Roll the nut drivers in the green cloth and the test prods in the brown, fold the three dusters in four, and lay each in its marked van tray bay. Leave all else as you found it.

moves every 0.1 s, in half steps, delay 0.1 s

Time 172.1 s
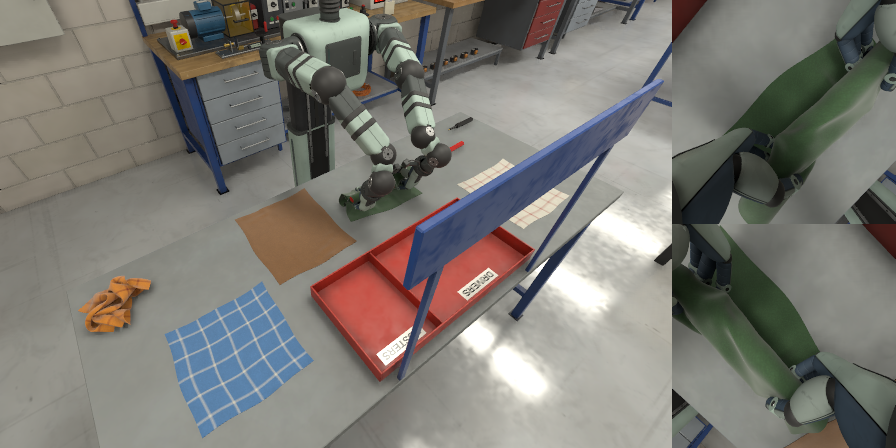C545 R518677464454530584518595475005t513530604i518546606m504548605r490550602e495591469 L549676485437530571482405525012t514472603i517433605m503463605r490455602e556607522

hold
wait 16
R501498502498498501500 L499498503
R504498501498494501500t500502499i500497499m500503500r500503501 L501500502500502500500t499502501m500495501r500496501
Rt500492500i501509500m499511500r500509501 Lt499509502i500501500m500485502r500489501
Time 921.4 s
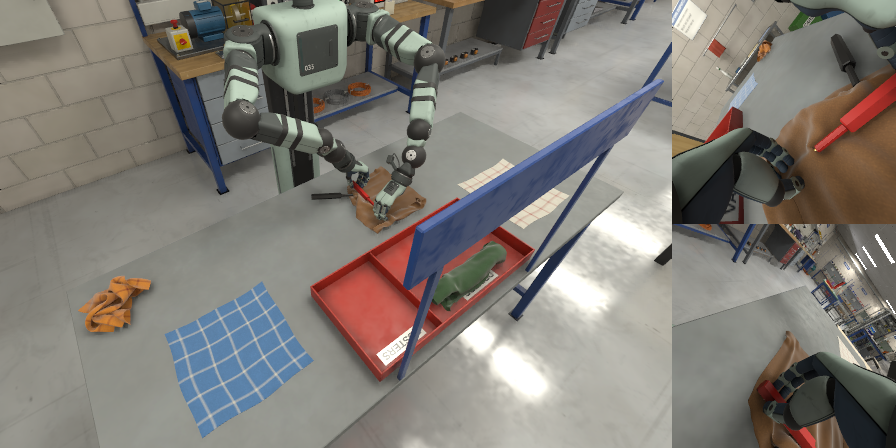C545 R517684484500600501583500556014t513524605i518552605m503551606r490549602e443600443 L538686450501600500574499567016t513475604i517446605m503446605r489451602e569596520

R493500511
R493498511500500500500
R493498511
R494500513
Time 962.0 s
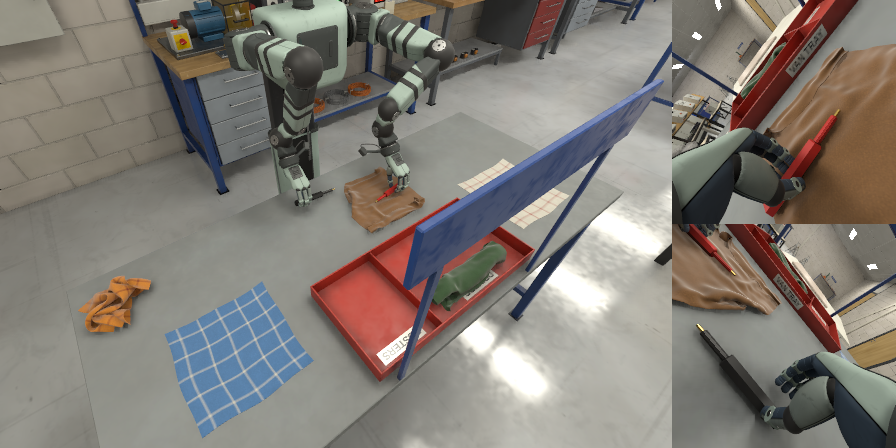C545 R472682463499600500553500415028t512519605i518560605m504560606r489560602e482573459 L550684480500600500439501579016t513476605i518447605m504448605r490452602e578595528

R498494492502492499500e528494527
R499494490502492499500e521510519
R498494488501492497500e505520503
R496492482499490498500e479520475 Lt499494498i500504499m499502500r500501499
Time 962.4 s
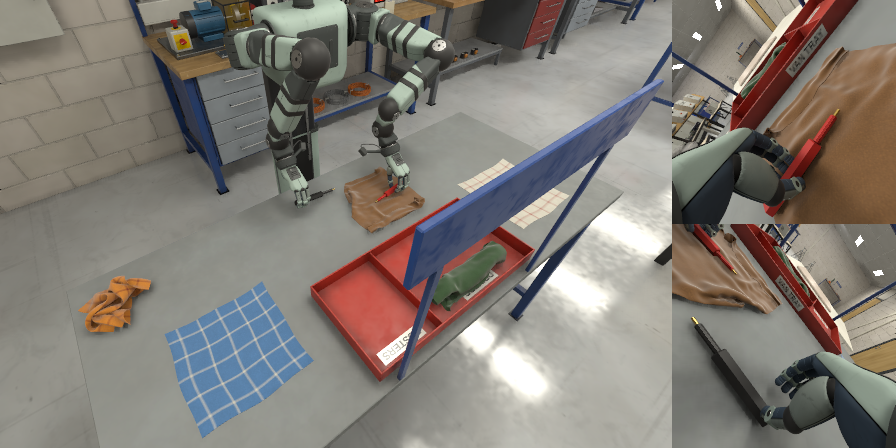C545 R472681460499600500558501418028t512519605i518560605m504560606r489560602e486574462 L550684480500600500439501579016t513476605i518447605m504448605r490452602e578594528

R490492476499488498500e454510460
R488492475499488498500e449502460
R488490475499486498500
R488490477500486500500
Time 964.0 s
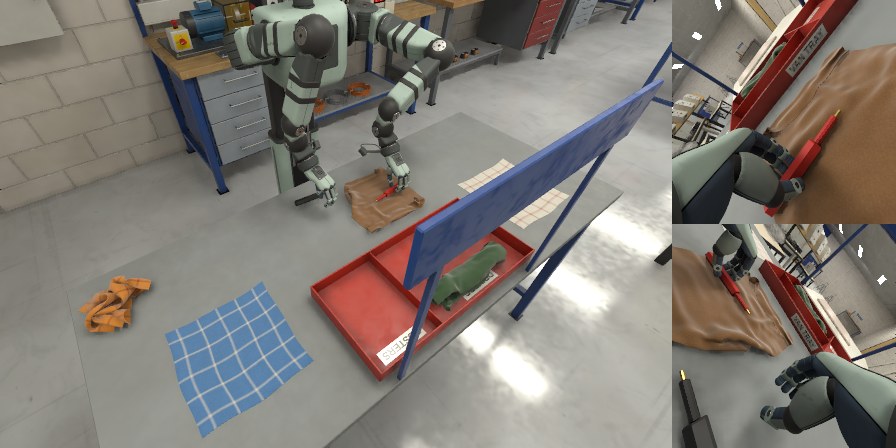C545 R493676457500600500578500437028t512519605i518560605m504560606r489560602e488562469 L550685480500600500439500579016t513476604i518447605m503448606r489451602e578595528

R547496514500494500500e497486505
R528498510500496500500e498492501
hold
hold
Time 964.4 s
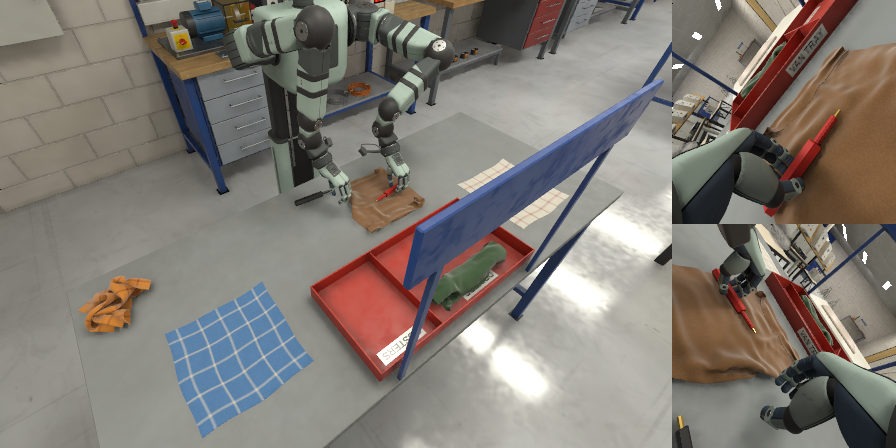C545 R503676460500600500580500440028t512519605i518560605m504560606r489560602e488559471 L550685480500600500439500579016t513476604i518447605m503448606r489451602e578595528

hold
hold
hold
R500500500
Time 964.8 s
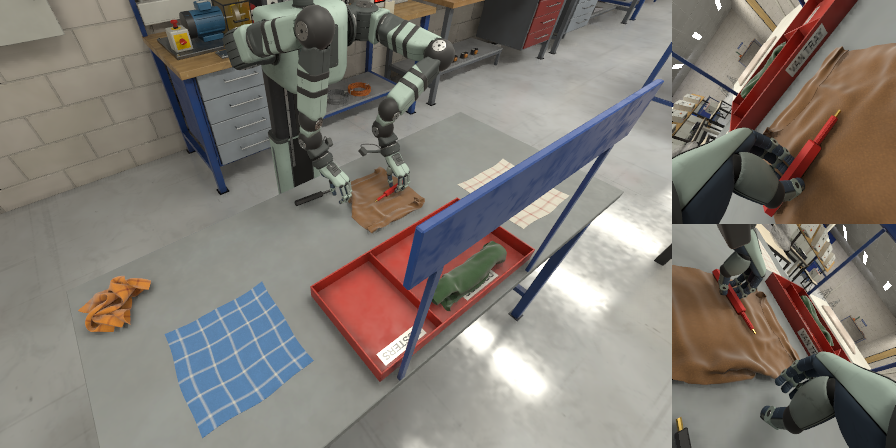C545 R503676460500600500580500441028t512519605i518560605m504560606r489560602e488559471 L550685480500600500439500579016t512476604i518447605m503448606r489451602e578595528

R499500498
hold
Lt500492499m501503499
hold
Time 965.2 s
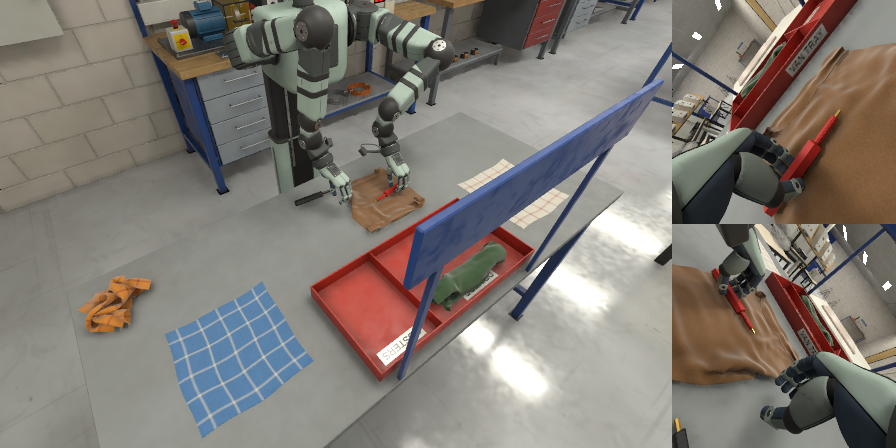C545 R503676460500600500580500441028t512519605i518560605m504560606r489560602e488559470 L550685480500600500439500579016t512476604i518447605m503448606r489451602e578595528

hold
R504502507498502501500t500505500i500496500m500496500r500496500e503502503
R509506510497504503500t500508500i500493500m500492500r500492500e506504506
R512508511497504503500t500509500i500490500m500489500r500489500e508508506
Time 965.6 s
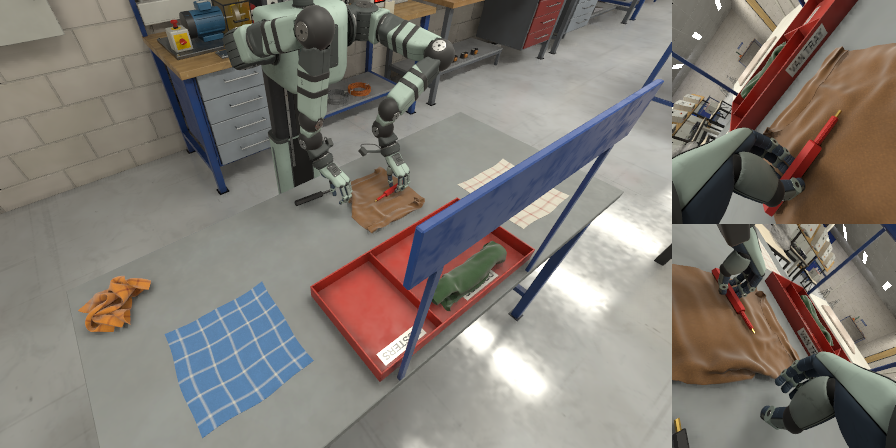C545 R503676460500600499580500440027t512520605i518559605m504560606r489559602e488559471 L550685480500600500439500579016t512476605i518447605m504448606r489451602e578595528

R512508511498504501500i500494500m500494500r500494500e508508504
R512508511498506501500t500506500i500494500m500495500r500495499e508510504
R513508513497506503500t501506498i500496499m500498499e508512504
R513506513497504503500t500502500i500498500m500498500e508512504
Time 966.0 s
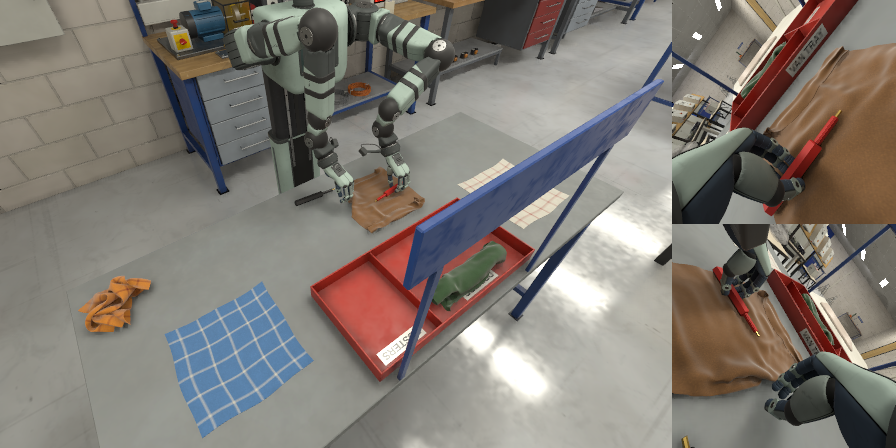C545 R506678463498600497577500437007t512529605i518549606m504550606r489549602e490561472 L550685480500600500439501579016t512476605i518447605m504448606r489451602e578595528

R512506511496504501500e506514500
R507508508498504501500m500499500e499516492
R504512505e496516487
R501512504e493516483
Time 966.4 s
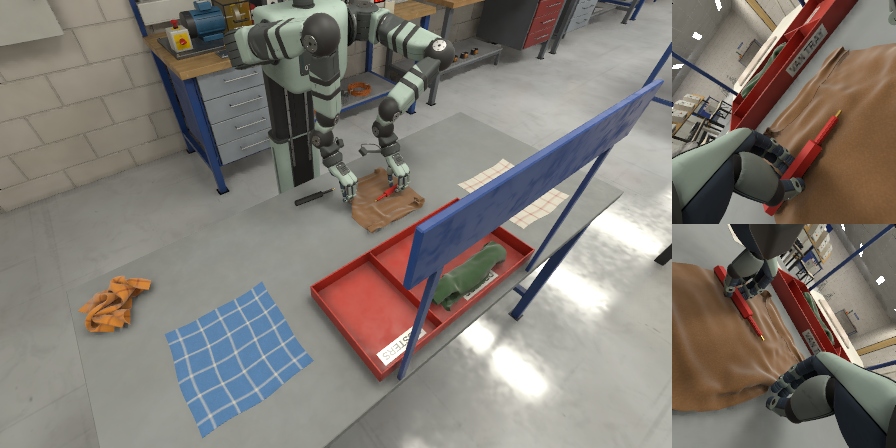C545 R509680464496600496576500435005t513531605i518548606m504548606r489548602e491563472 L550685480500600500439501579016t512476605i518447605m504448606r489451602e578595528

R501512502e493516483
R501512504e493518483
R501510504e490516482
hold
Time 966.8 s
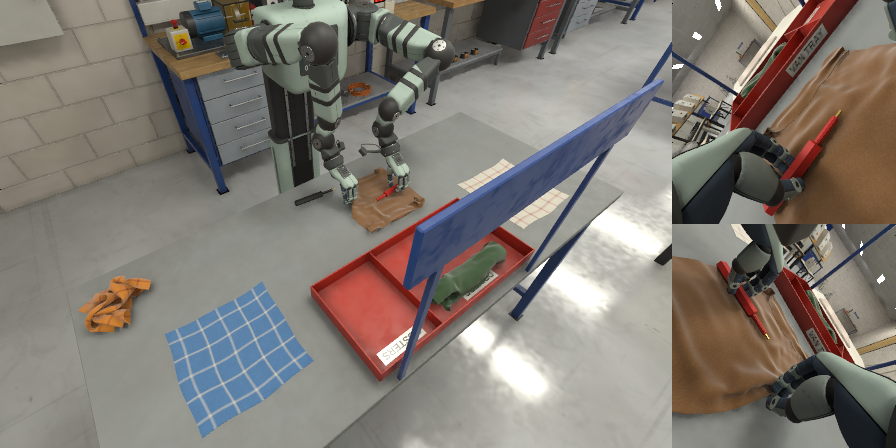C545 R509683465496600496576500435005t512531605i518548606m504548605r489548602e490567469 L550685480500600500439501579016t512476605i518447605m504448606r489451602e578595528

hold
hold
hold
R498500501
R498502501
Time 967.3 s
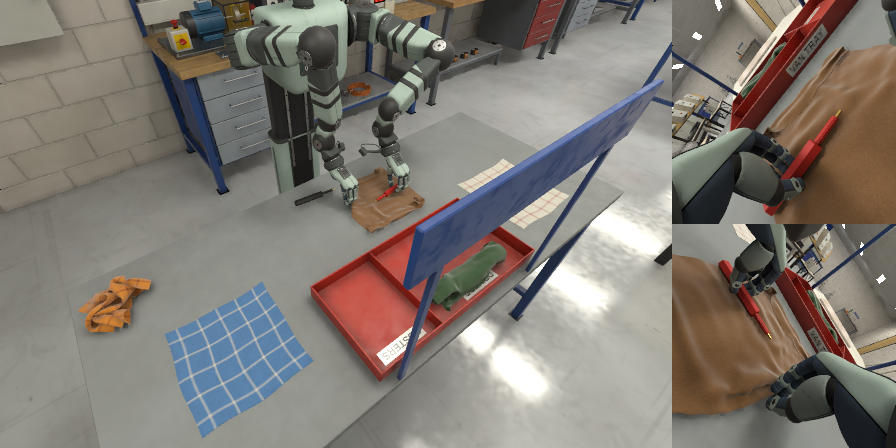C545 R509683465496600496576500435005t512531605i518548606m504548605r489548602e489568467 L550685480500600500439501579016t512476605i518447605m504448606r489451602e578595528

hold
R499502503
R499502503
R498502501 Lt501492498i499505499r500501500
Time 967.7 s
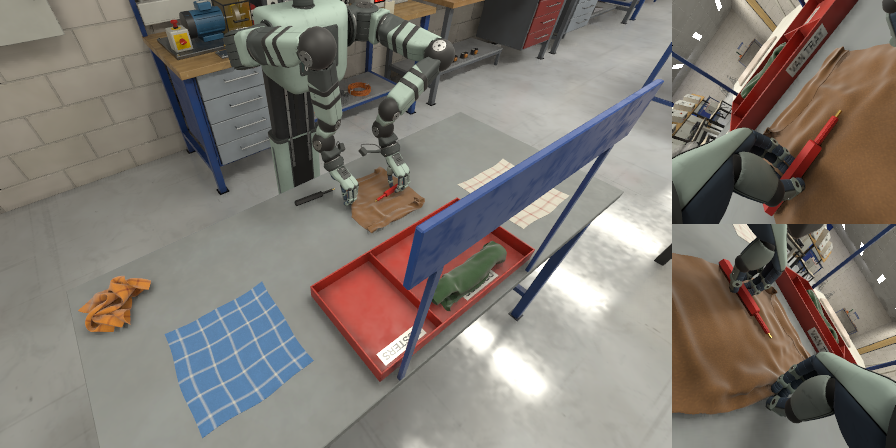C545 R509684465496600496576500435005t512531605i518548606m504548605r489548602e489569467 L550685480500600500439501579016t512476605i518447605m504448606r489451602e578595528

R498502501
R498502501
hold
hold
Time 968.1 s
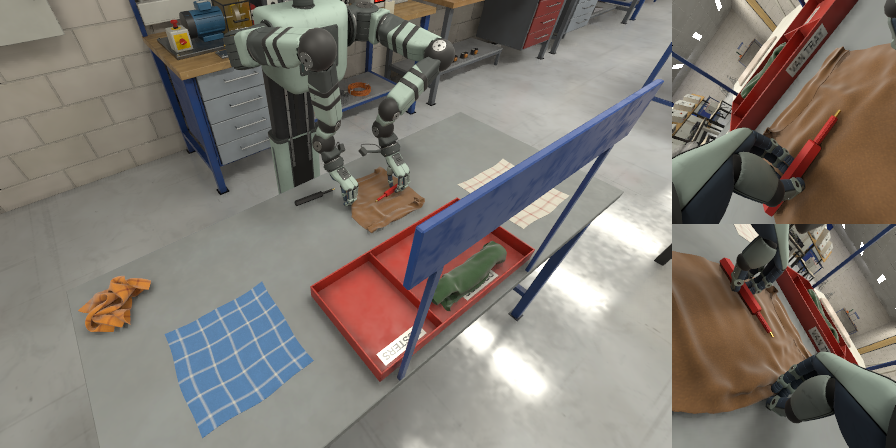C545 R509685465496600496576500435005t512531605i518548606m504548605r489548602e489569467 L550685480500600500439501579016t513476605i517447606m504448606r489451602e578595528

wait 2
R492500501
R486500502
R484502503
R484502503
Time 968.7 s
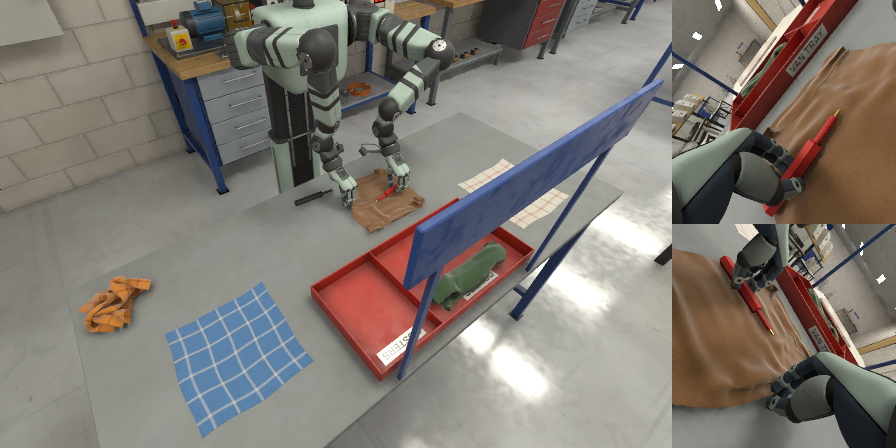C545 R508685465496600496576500435005t512531605i518548606m504548605r489548602e489569467 L550685480500600500439501579016t513476605i517447606m504448606r489451602e578595528

R484502503
R484502501
R484502501
R482502504
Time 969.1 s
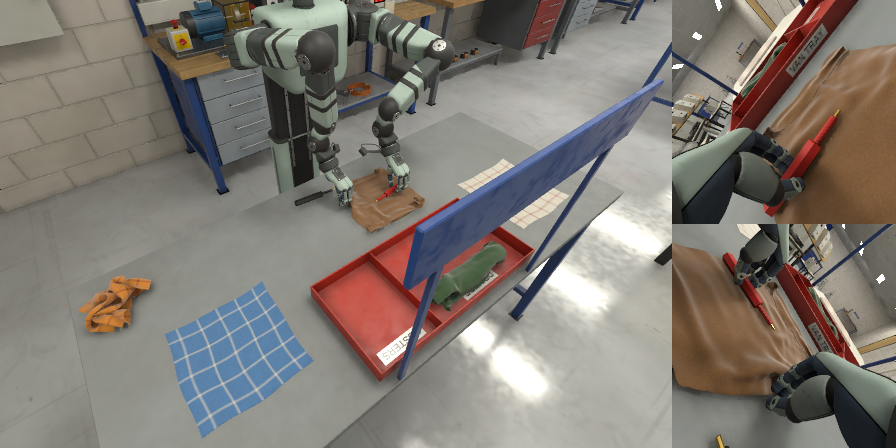C545 R505685465497600496576500435005t512531605i518548606m504548605r489548602e488570466 L550685480500600500439501579016t513476605i517447606m504448606r489451602e578595528

R482502504
R484502503
R484502503
R482502502
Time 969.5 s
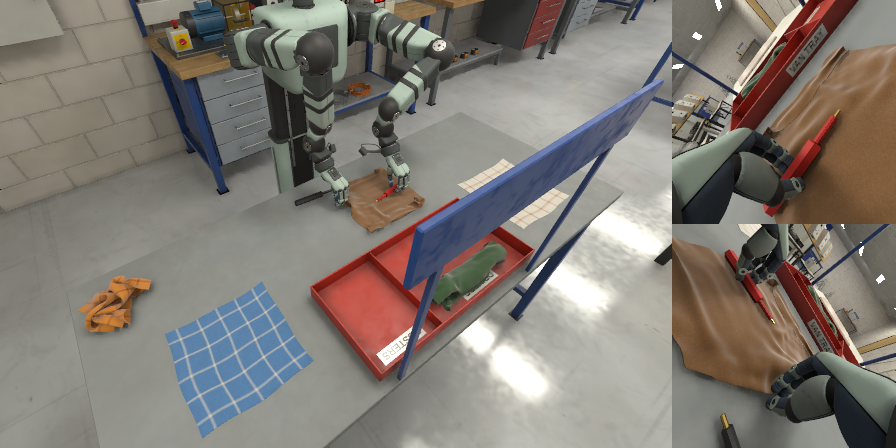C545 R502685466497600496576500435005t512531605i518548606m504548605r489548602e488571465 L550685480500600500439501579016t513476605i517447606m504448606r489451602e578595528

R482502502i500499500
R484502503i500499500
Ri500499499
R494502502i500500499
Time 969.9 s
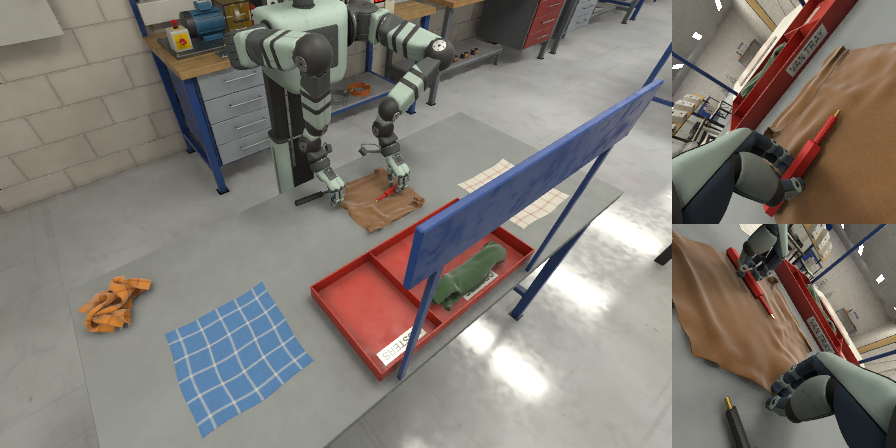C545 R499685466497600496576500435004t512531605i518547606m504548605r489548602e487571464 L550685480500600500439501579016t513476605i517447606m504448606r489451602e578595528

hold
hold
R496490501t500499500i500502501m500501500r500502500 Lt500494499i500504499
R496482501500502500500t500495500i500506501m500505500r500505500 Lt500498500i500501500m500501500r500501500
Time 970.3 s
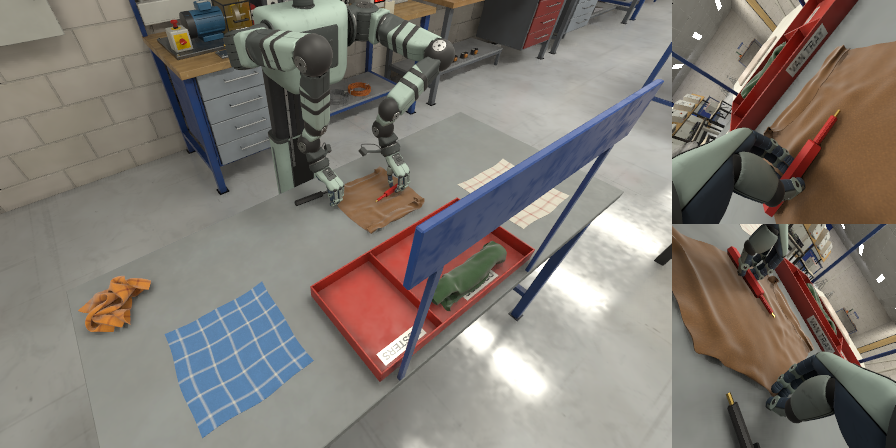C545 R498685466496600496576500435005t512530605i518548605m504548605r489548602e487570464 L550685480500600500439500579016t513476605i517447606m504448606r489451602e578595528

R496480499502504499500t500492500i500509501m500508500r500508500 Lt500501500i500499500m500499500r500499500
R496478501t500490500i500511500m500511500r500509500 L497502503501500502500
R496478501501504497500t500489500i500511500m500511500r500509500 Lt500501500i500499500m500499500r500498500
R494480500t500490500i500509500m500509500r500510500 Li500499500m500499500
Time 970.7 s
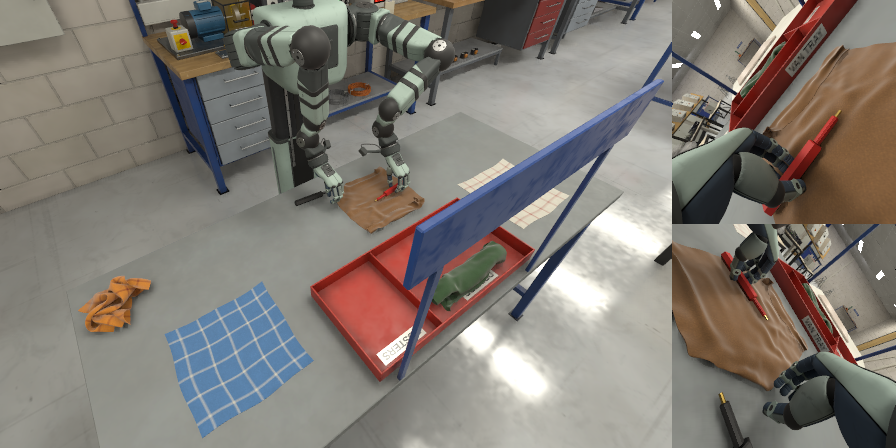C545 R497680466497600497574500432026t512521605i518559605m504559605r489558602e485566464 L550685480500600500439500579019t513478605i517446606m504447606r489450602e578595528

R480486502502504499500m500506500 Lt500503500i500497500m500497500r500496500
R465492501502506499500 Lt500506499i500493499m500492499r500495499
R458498501501506497500 Lt500506499i500493499m500492499r501491499
R456498502499506498500 Lt500503500i500495500r500491500
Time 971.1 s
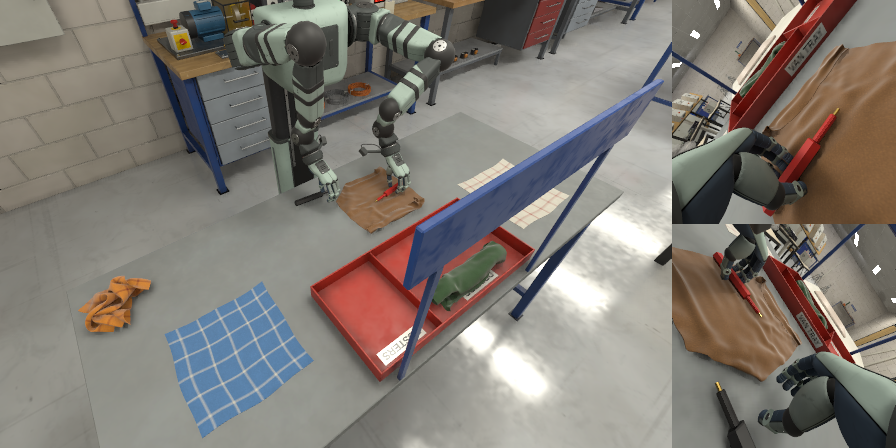C545 R492678466498600498572500430038t512514605i518564606m503565605r489565602e483564463 L550685480499600500439500579027t512482604i517441605m504442606r489446602e578595528

R456498502500504500500
R457498503502504499500
R459498503501506497500 Lr500499500
R457498503502506499500e455512466 L498500501
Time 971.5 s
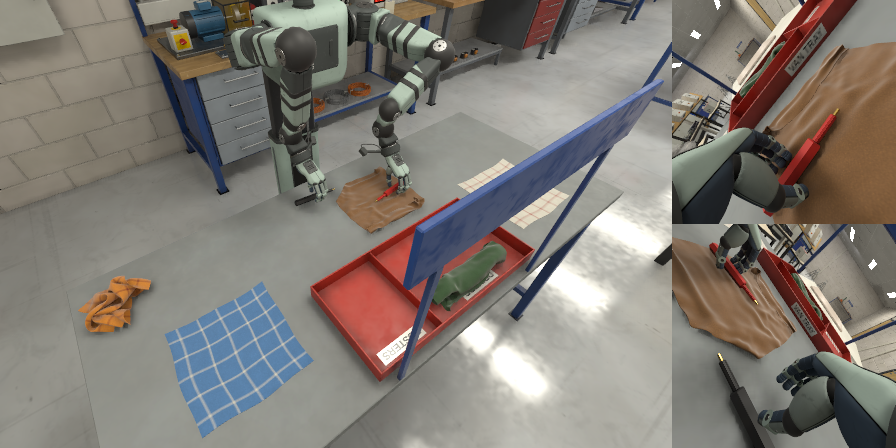C545 R482678466499600499568500427038t512514605i518564606m503565605r489565602e476566456 L550685480499600500439500579033t512484605i517438606m504438605r489438602e578595528

R459498503502504499500e445524461
R463498503501504497500e435540456
R475504500e448540464
R487514498499502498500
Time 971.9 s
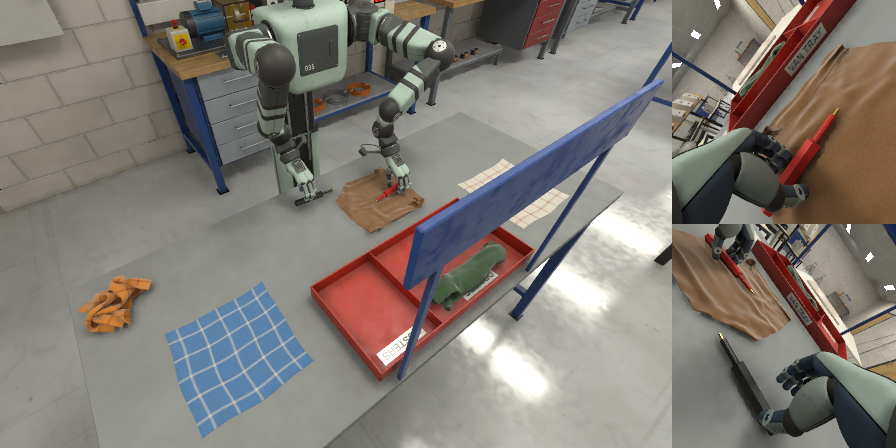C545 R475678466499600500566501425038t512514605i518564606m503565605r489565602e467571449 L550685480500600500439500579033t512484605i517438606m504438605r489438602e578595528

R498520501 L501500502
R501520504 L501502504
R501512504
L499500503
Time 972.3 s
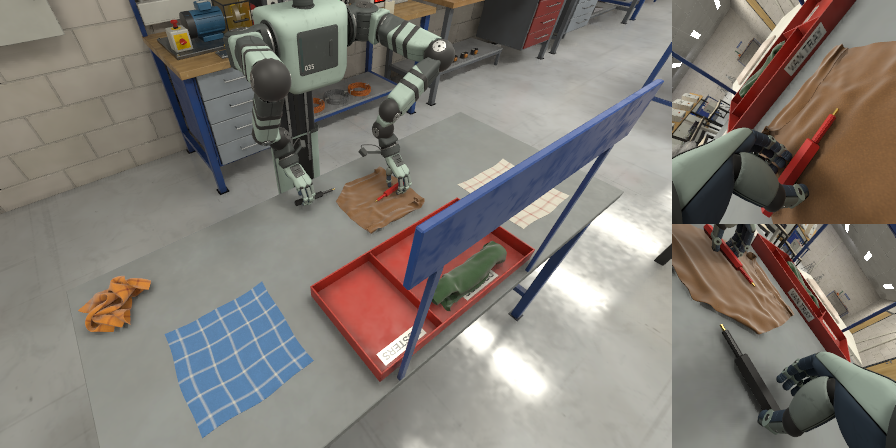C545 R475682465500600500565500424038t512514605i518564606m504565605r489565602e464578447 L550685480500600500439500579033t512484605i517438606m504438605r489438602e578595528

R497500503
Li500501500
hold
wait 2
R495498504
